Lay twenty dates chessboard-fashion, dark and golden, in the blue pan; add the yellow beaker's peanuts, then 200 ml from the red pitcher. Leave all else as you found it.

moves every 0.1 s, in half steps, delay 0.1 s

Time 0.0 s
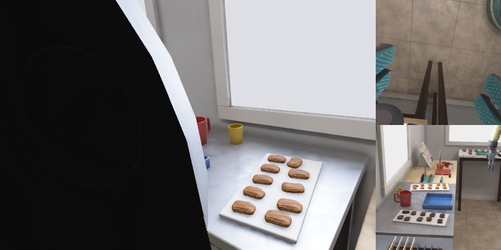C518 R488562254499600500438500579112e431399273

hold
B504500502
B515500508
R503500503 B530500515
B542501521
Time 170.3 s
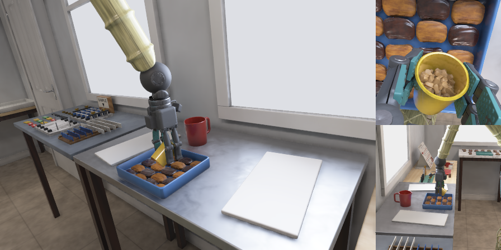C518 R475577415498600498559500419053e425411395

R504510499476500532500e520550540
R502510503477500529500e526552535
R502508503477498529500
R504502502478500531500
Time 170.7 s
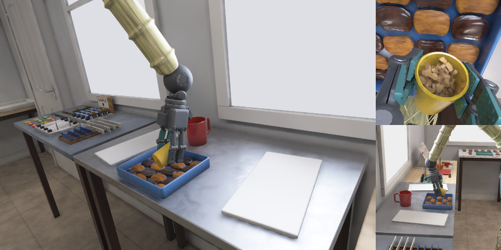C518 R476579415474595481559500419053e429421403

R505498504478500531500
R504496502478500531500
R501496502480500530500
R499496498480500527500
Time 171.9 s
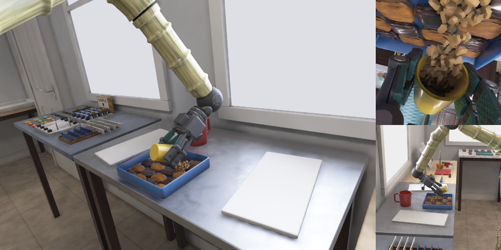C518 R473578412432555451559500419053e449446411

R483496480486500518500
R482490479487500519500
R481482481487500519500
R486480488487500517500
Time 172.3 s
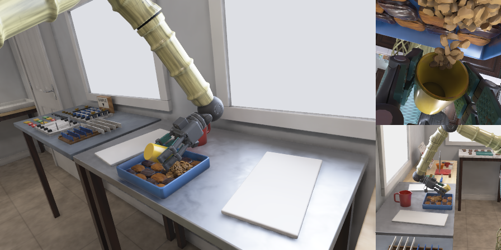C518 R469576407426540446559500419053e452451411

R492484493489500513500
R496490495494500509500
R498494497496500505500
hold
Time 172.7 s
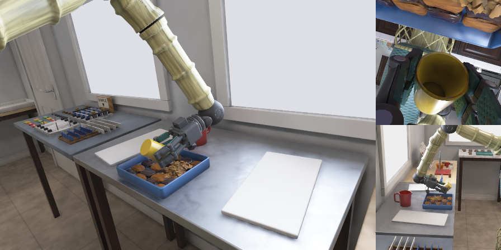C518 R467573406423530444559500419053e454453411

hold
hold
hold
hold
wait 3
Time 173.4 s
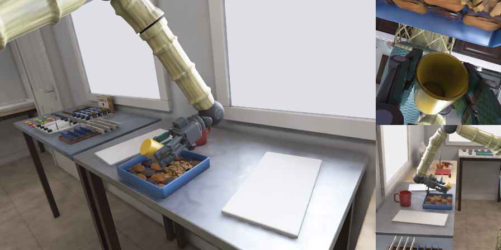C518 R467573406423529444559500419053e454453412

hold
R502500503504500495500
R517498517520500473500
R535494534536500451500e453416483
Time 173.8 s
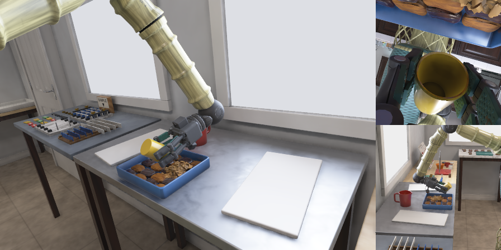C518 R468573406424534445559500419053e454453411

R554494550545500440500e445408479
R568500562545500437500e443422483
R577504568545500437500e444434484
R579504571545500437500e447440485
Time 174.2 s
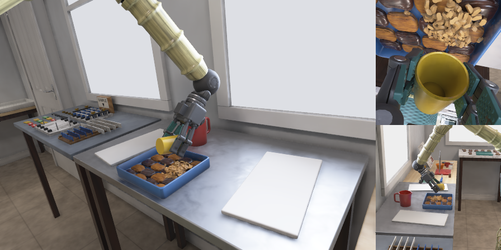C518 R481573418449578463559500419053e443436408

R578500569545500437500e451446484
R577500570547500436500e460452482
R575502569547500438500e476462478
R575502569545500440500e493472478
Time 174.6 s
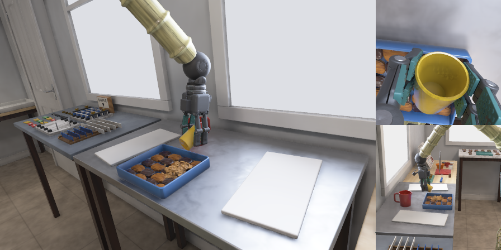C518 R498574434492599494559500419053e433425405

R568502562540500446500e507482482
R560500551534500452500e541486468
R552502547532500456500e588486438
R548502542530500460500
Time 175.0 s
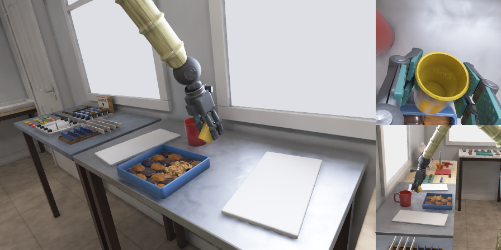C518 R513574446530593522559500419053e435421400

R546502536527500465500
R542502536525500467500
R545502541527500463500e625554433
R555504551534500455500e616580455
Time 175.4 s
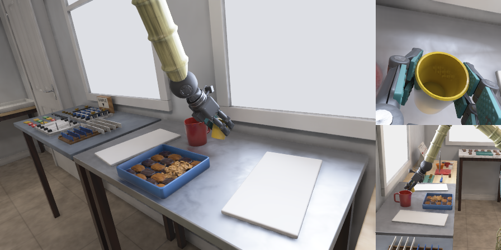C518 R523574455553576538559499419053e461423383

R563506558537498453500e597598481
R555520551526498468500
R541534539
R522540523
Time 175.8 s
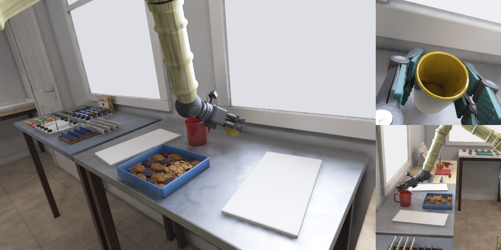C518 R535577466570550551559500419053e480440379

R508542511
R501538502
R500526500
R497516500
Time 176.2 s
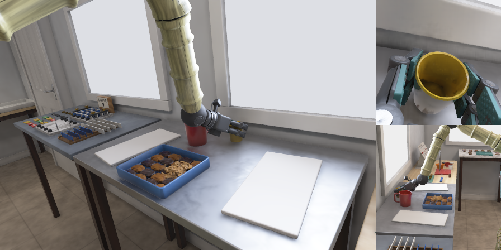C518 R538585468570550551559500419053e483449383

R497508500
hold
R500502500500500500520
hold
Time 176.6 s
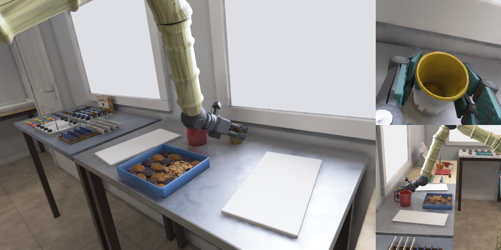C518 R537587468570550551559500419053e483451383

hold
hold
hold
hold
R488488491
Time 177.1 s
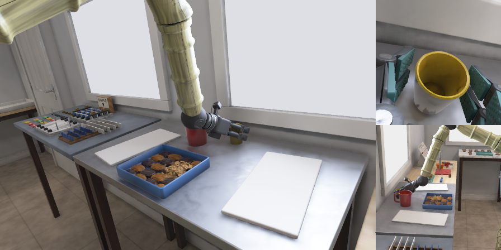C518 R537587468570550551559500419074e483451383

R474474482
R461454474
R456442470500502503530
R470438480498512511500
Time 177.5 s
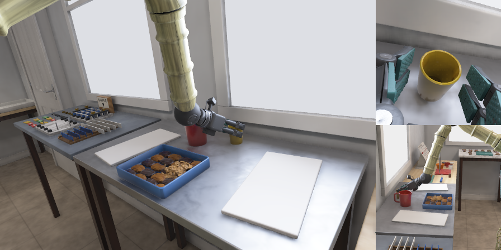C518 R531580464570550551559500419074e481445381

R482438493498524521500e452432496
R477434499498530524500e435426503
R463428497498532524500
R451428491497532522500
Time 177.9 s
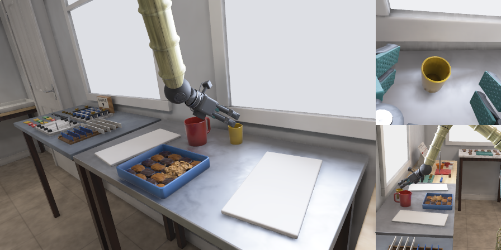C518 R526566461570561538544507410104e472430379

R446432490497534520500e400428519
R438440491497536517500e409442517
R432452493497536517500e425454510
R424470494496536515500e445472510
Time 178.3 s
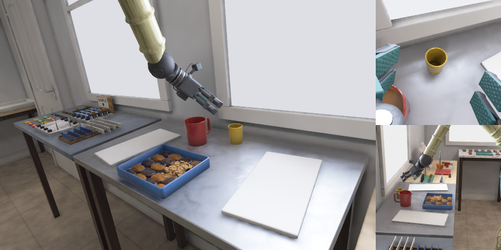C518 R514552459568570520518510402104e452414382

R420488499495538514500e465492516
R424506521494538512500e480516534
R437516546494538509500e490536550
R453526564494538505500e497558567
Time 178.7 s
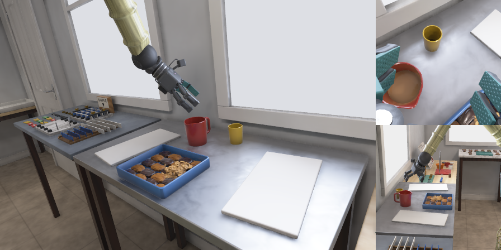C518 R497550461564577499490508401104e443411386

R469530572494538505500
R479538573494538502500
R484544569494538499500
R487552564493538498500
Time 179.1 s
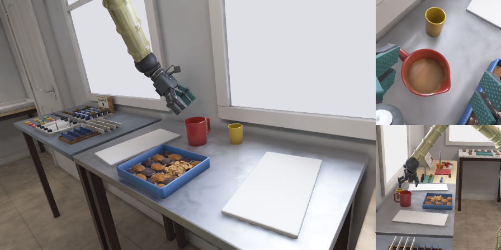C518 R491558476559578477461502408103e442426401

R490558557494536495500e496610572
R490560540494534492500e514612557
R491556519493532490500e516602543
R496542505494524492500
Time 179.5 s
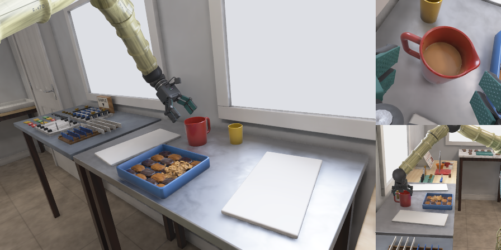C518 R488570487553574457437500422104e443450416

R497528502496514495500
R496512501
hold
hold
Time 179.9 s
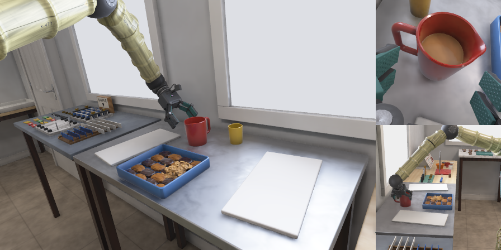C518 R487575487550571450430500429104e443462421

hold
R517520485500504500500
R530540470500506500500
R532546466500504500500
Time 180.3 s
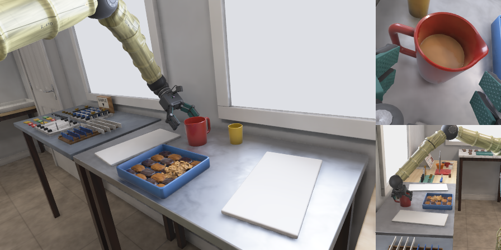C518 R490578485550571450429500430103e444462421

R527536473
R516524481
R507514490
R504506495
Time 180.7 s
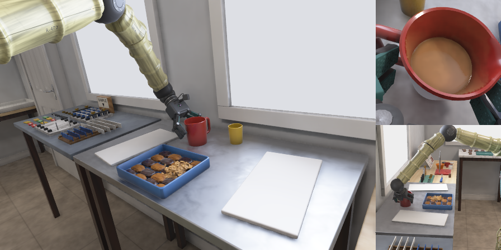C518 R495585480549571449428500431104e448465420

R503502498
R502500499
R500500500500500500460
R498500501500500500460
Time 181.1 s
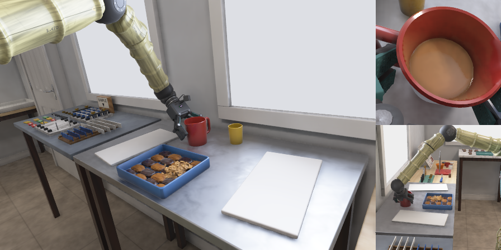C518 R495586479549571449428500431103e448466420

R500500500500500500460
R500500500500500500490
R500500500500500500490
R500500500500500500490
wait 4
R499484498e505488494
R496468495502500499500e502470489
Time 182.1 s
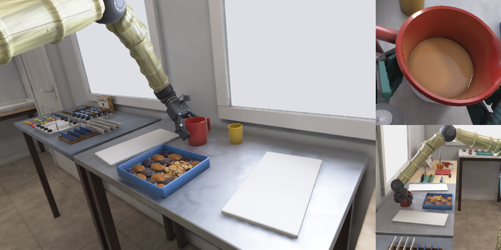C518 R495586480549571449428500431087e448466420

R488444487508500491500e485436483
R472430476515500484500e469410478
R459436461517500480500e461402474
R448458446516500481500e479418468
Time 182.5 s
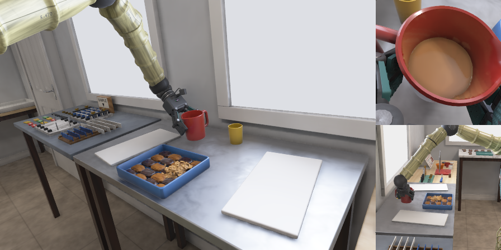C518 R493577477554571454429509431087e446453416

R446480440514500482500e483434470
R445492439517500483500e491448472
R441496437517500483500e480454480
R439496438517500483500e479462485
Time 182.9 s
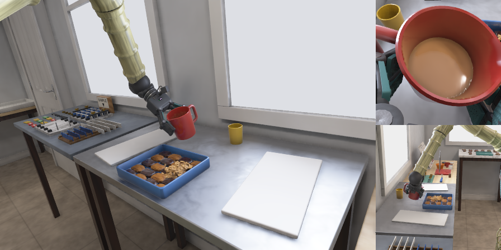C518 R481571464564568464432529432087e441437409

R447496445516500481500e486472488
R454498452515500484500e497484490
R464498462514500485500e510494490
R471498471512500489500
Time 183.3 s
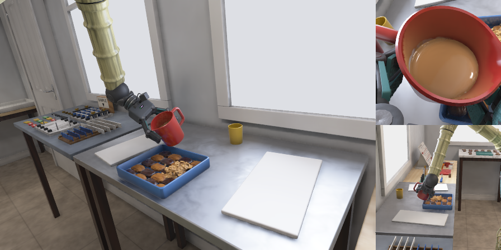C518 R470571452573563474438546437087e438430406

R485498483505500494500
hold
R498496501
hold
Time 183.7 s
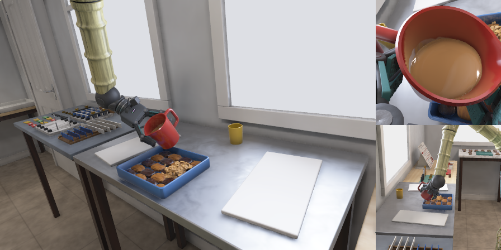C518 R466571448577560478441553439087e438429406

hold
hold
hold
hold
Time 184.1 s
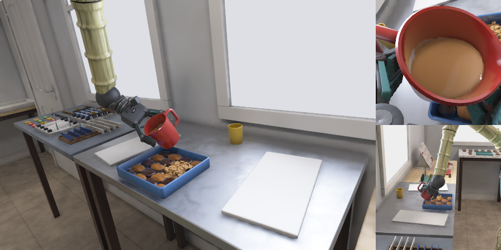C518 R466571448577560478441553439087e438429406

hold
hold
hold
hold
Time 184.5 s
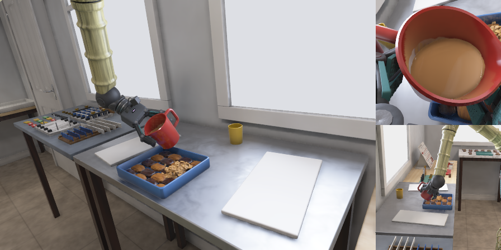C518 R466571448577560478441553439087e438430406

hold
hold
hold
hold
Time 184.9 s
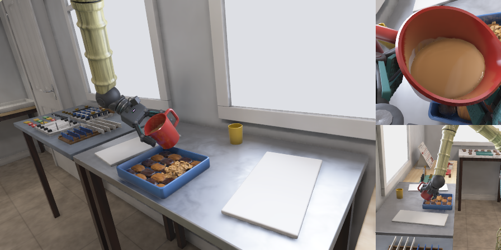C518 R466571448577560478441553439087e438430406

hold
hold
R497498500500500497500
R500496500508500491500e508508501
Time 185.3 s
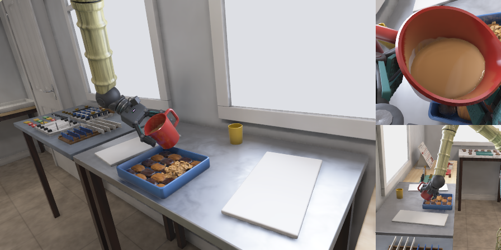C518 R466571448577560478441553439087e438430406

R500496500517500483500e517514503
R500498500522500476500e507518510
R499500498524500475500e505524514
R497498500525500474500e508526514
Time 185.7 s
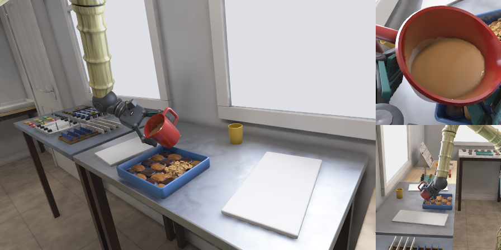C518 R467571448583553484448566446087e439432407

R497498500525502474500e518534514
R496500495522502476500e507530517
R496498495520500480500e509528513
R495496496519500481500e519530509
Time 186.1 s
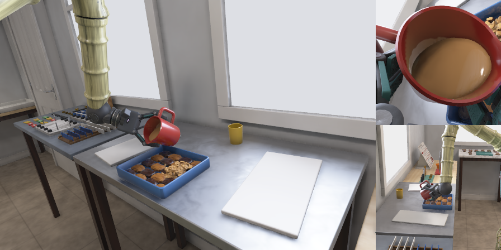C518 R466571448592539492461583461087e442439410

R495496496517500483500
R496500495515500484500e487520519
R495498496514500482500
R494498495514500482500
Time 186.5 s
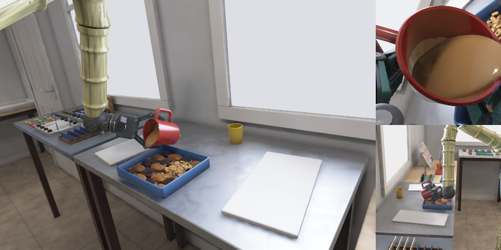C518 R465571447596528498473592473087e443444413

R492498493515500484500
R494498492515502484500
R494494492515502484500e485520516
R492494493515500484500
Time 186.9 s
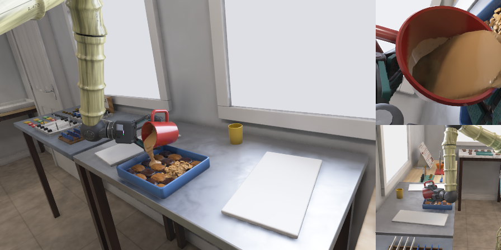C518 R464571446599516500485598484087e437448418

R492494493515500484500
R492490493515500484500
R492488493515500484500
R491488492517500483500e485516513
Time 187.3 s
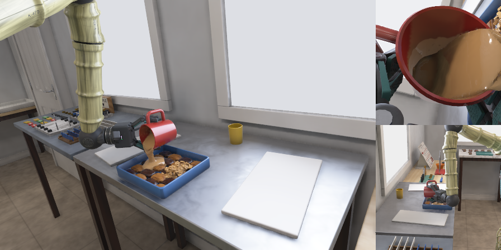C518 R463569445600504501496600496087e433452421

R491488492515500484500
R495492494511500487500
R496494495507500492500
R495494496505500494500
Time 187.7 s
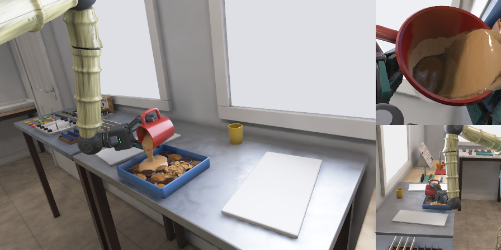C518 R461567443600492501508599507087e430455424

R498492497504502495500
hold
R500498500502500499500
hold
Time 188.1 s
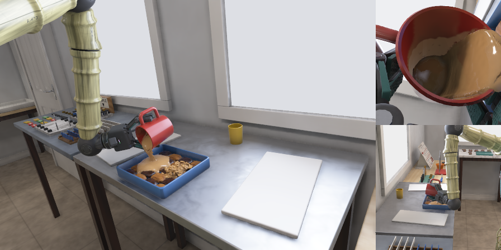C518 R461566443599489500511599510087e429456425

hold
hold
hold
hold
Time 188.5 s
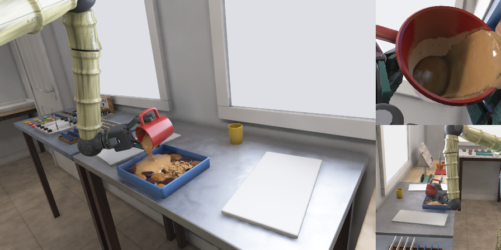C518 R461567443599489500511599511087e429456425

hold
hold
hold
hold
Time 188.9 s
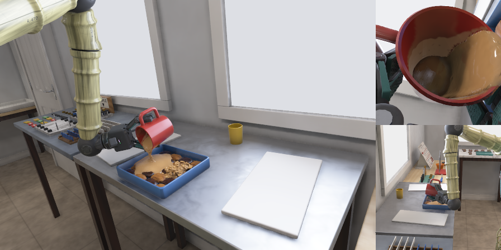C518 R461566443599489500511599511087e429456425

hold
hold
hold
hold
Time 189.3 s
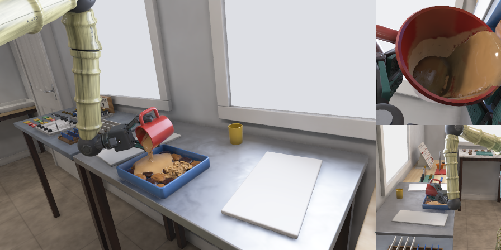C518 R461566443599489500511599511087e429456425

hold
hold
hold
R501502502494500505500
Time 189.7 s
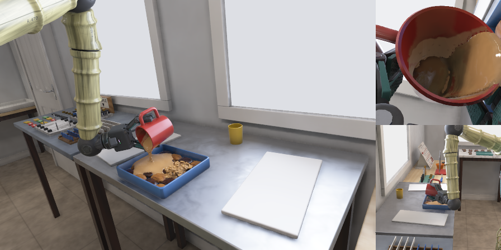C518 R461566443599489500511599511087e429456425

R505506506488500511500
R509512508481500519500e525482484
R511514512475500523500e533478478
R511512512473498527500
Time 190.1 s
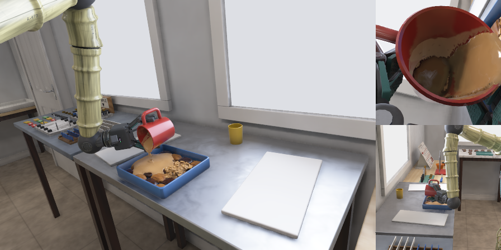C518 R462568444600498501502600502087e432454423

R510508510473498527500
R509502508475500526500
R507498510473500525500e540470466
R507496510472500526500
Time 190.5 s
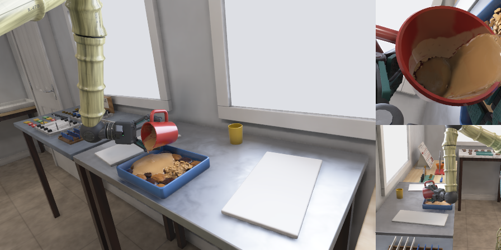C518 R464571446598518499482597482087e438447417

R508498507473500527500
R504500505475500526500
R504500505475498526500e538484467
R502498503473498527500
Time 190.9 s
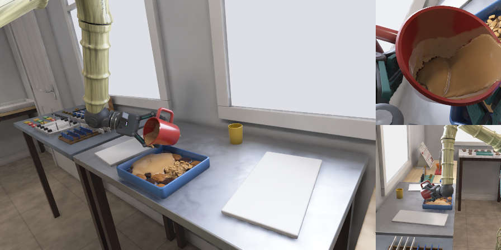C518 R466571448593537493463585462087e447441409

R501496502472500526500e520480473
R500496500473500525500
R496496501473500525500
R497498500475500526500
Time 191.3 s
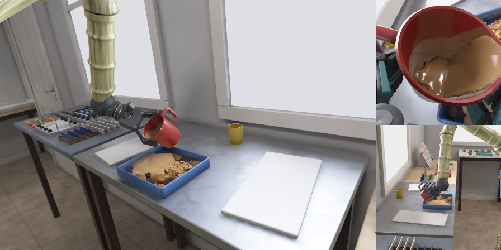C518 R466571448583553484448566446087e453438403

R499502496475500526500
R496502495472500526500e537514483
R492502493472500526500
R491506494473500525500
